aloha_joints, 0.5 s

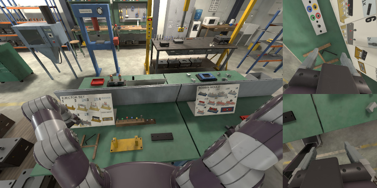R joints 60 16 16 108 0 40 -60, 239 -499 258, 0 0 -100, 0 -100 0, 94. L joints 41 46 16 81 1 37 17, 413 488 135, 1 0 -100, 85 -53 1, 76. Torso joints 827. Base. Camera 24 -2 858, 72 -1 -69, -2 -100 0
[0.708, 0.800, 0.287, 1.409, 0.014, 0.643, 0.288, 0.81, 1.050, 0.280, 0.288, 1.882, 0.001, 0.694, -1.051, 1.00, 0.827, 0.000, 0.000, 0.000]

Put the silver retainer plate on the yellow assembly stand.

[0.881, 1.121, 0.142, 1.018, 0.003, 0.852, 0.524, 0.81, 1.049, 0.279, 0.288, 1.882, -0.001, 0.693, -1.048, 1.00, 0.827, 0.000, 0.000, 0.000]
